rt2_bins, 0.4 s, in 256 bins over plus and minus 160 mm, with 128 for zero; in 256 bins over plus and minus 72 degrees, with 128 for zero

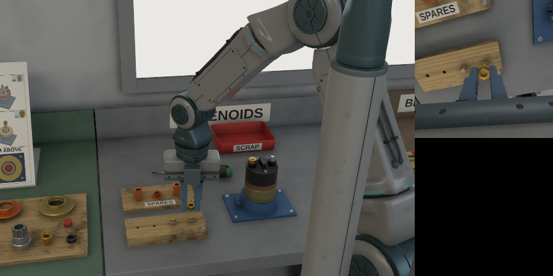R 404 283 68, 0 0 -100, 0 -100 0, 16. Base. Camera -546 326 730, 88 -7 -47, -6 -100 3

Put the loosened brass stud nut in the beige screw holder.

0 127 127 114 128 128 128 255 128 128 128
